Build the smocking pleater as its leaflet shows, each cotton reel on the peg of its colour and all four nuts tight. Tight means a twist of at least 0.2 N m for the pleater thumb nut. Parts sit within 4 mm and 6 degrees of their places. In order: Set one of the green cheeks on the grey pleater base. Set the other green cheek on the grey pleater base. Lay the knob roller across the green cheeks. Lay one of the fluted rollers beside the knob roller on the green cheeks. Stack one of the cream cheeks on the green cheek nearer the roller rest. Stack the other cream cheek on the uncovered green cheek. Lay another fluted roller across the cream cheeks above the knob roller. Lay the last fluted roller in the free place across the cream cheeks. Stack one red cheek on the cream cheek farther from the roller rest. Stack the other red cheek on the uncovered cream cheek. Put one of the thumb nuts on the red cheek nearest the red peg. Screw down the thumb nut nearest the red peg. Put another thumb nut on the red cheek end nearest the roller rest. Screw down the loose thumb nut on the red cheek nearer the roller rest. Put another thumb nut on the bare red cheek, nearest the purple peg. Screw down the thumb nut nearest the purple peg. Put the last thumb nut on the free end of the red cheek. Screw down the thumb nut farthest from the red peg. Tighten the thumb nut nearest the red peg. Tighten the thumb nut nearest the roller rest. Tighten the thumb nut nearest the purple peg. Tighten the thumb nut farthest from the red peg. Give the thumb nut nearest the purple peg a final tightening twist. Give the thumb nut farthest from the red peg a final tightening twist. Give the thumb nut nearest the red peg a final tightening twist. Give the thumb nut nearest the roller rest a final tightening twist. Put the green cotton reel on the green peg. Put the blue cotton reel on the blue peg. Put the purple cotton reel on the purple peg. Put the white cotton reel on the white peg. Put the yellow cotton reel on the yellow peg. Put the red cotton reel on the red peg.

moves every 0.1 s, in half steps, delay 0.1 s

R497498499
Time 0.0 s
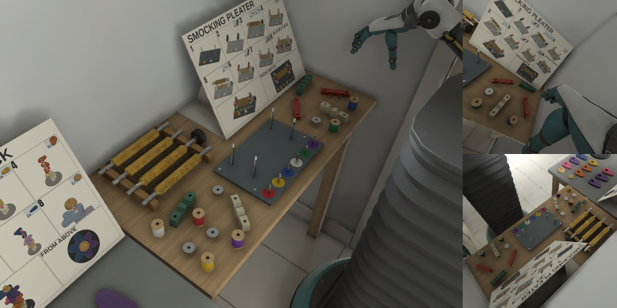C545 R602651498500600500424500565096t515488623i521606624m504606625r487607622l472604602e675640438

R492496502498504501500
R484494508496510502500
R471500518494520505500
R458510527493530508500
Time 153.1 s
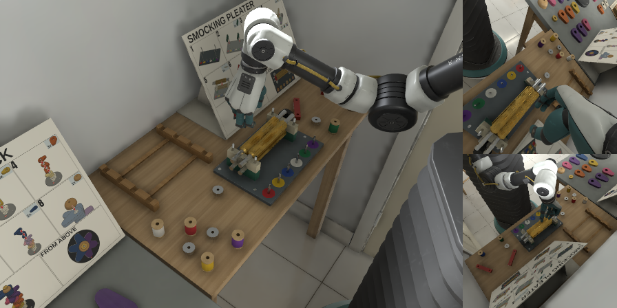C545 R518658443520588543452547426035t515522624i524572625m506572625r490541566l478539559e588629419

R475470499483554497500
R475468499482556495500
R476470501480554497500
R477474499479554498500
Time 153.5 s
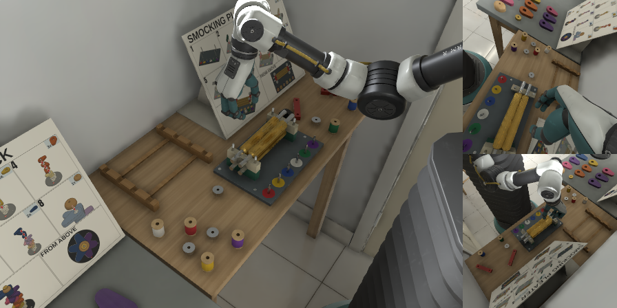C545 R513653443535591522429541443035t515522624i524572625m506572625r490541566l478539559e582624422

R479482501480552499500
R480490499482550501500
R483504500484544501500
R489522500487534501500
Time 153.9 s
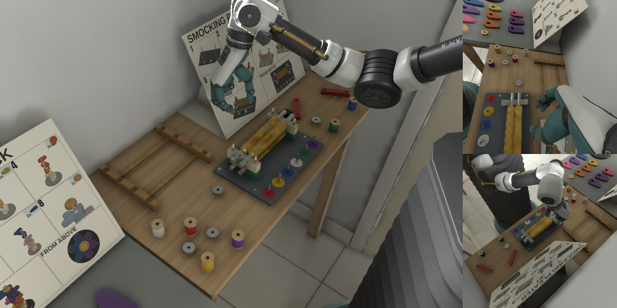C545 R508651442538592496413535466035t515522624i524572625m506572625r490541566l478539559e581620427

R493528498493520501500
R499524499496510501500
R500514497
hold
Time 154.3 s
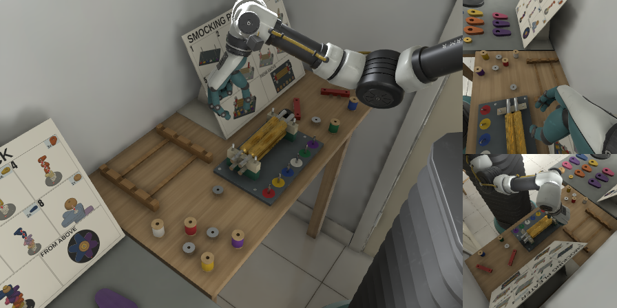C545 R507656442537592486409533476035t515522624i524572625m506572625r490541566l478539559e583621428

hold
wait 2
Rt500497501i499504501m500497499
Rt500487502i498515502m499484489
Rt500476501i496523501m499474471
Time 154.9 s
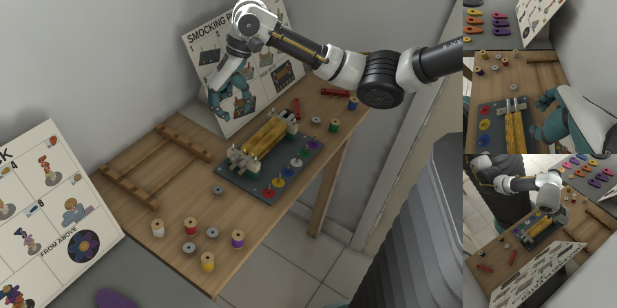C545 R507657442537592486409533476037t515520625i523574626m506570624r490541566l478539559e583621428

Rt501472498i495527498m500478461
Rt501479496i494519496m501488467
Rt500489497m501497482
Rm500498492
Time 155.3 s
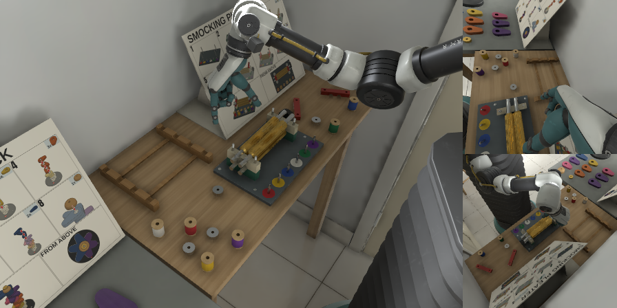C545 R507657442537592486409533476068t515491624i517604624m506544582r490541566l478539559e583621428

Rm500500495
Rt500499500m500500496
B499499497
B497498486
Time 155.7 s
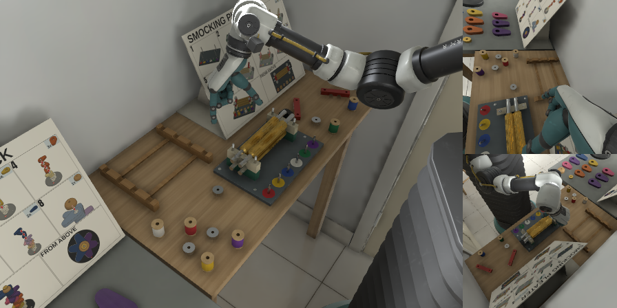C545 R507657442537592486409533476072t515488623i516605624m506543575r490541566l478539559e583621428

B494496470
B491493454
B488491442
B486490434
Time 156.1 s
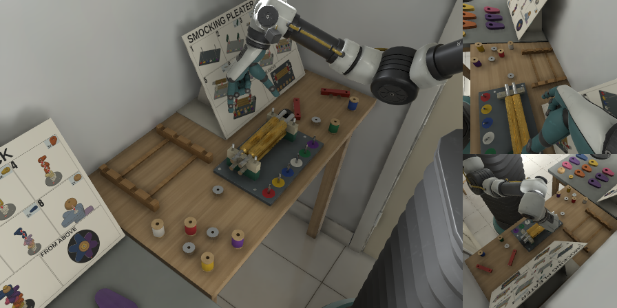C545 R521657455535592483407533485072t515488623i516606624m506543575r490541566l478539559e593621432

B485490430
B485490432
B487491437
B489492447
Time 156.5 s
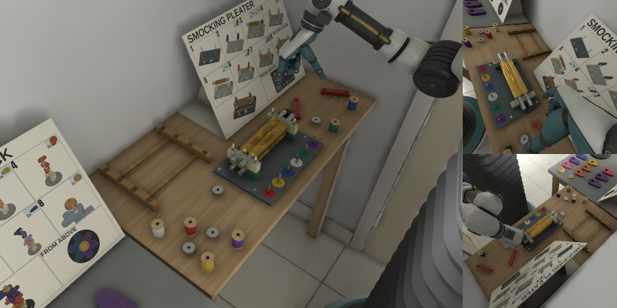C545 R553657477531592476406533505072t515488623i516606624m506543574r490541566l478539559e618621440

B492494461
B495497477
hold
hold
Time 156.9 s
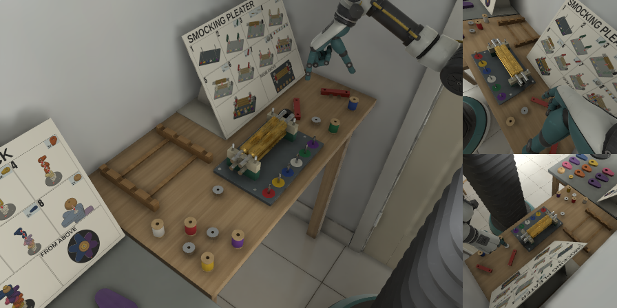C545 R571656485528592472407533514072t515487623i516606624m506543574r490541566l478539559e634621442

hold
hold
hold
hold
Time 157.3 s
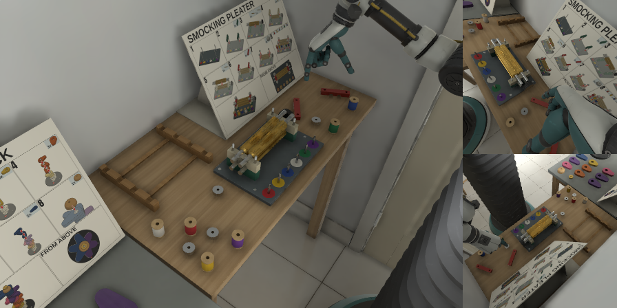C545 R569657485528592473407533514072t515487623i516606624m506543574r490541566l478539559e634621442

hold
hold
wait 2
R500492500499508502500
R497488501500518504500
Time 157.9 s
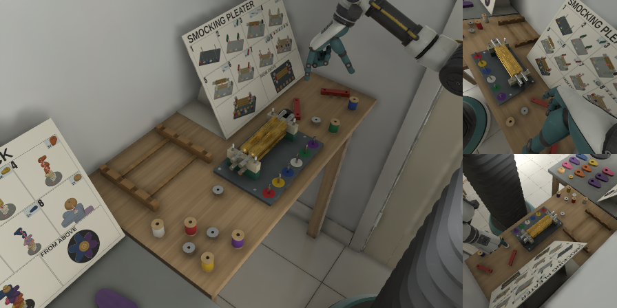C545 R570657485528592473407533514072t515487623i516606624m506543574r490541566l478539559e634621442

R494494504499530508500
R491504507500540511500
R488512508500548511500
R489518506500550511500
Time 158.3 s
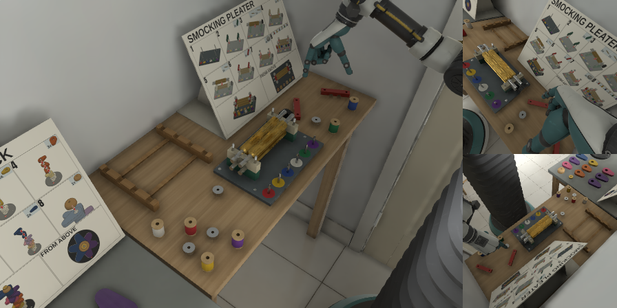C545 R568656486518593468409529531072t515488623i516606624m506543574r490541566l478539559e637623442

R487520505502550512500
R487522505503550512500
R487522505503550512500
R487524505503550512500
